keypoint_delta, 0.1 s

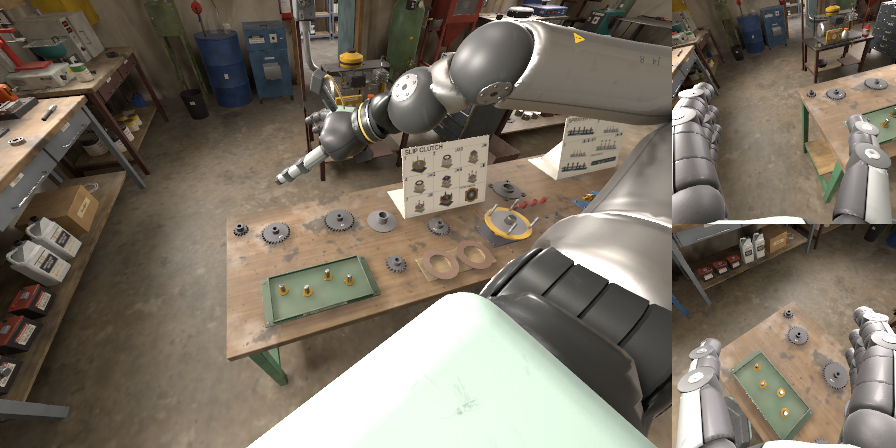R -65 257 415, -73 55 41, 39 -16 91, 126, tips 0 -75 145, 23 74 147, 0 74 147, -23 74 147. L -514 347 54, -6 24 97, 98 19 1, 126, tips 0 76 145, 23 -74 147, 0 -74 147, -23 -74 147. Base. Camera 800, 0 75 66, 100 0 0

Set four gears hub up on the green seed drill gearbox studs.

R500499500500500500500500500 L500499500500500500500500500 B500500499
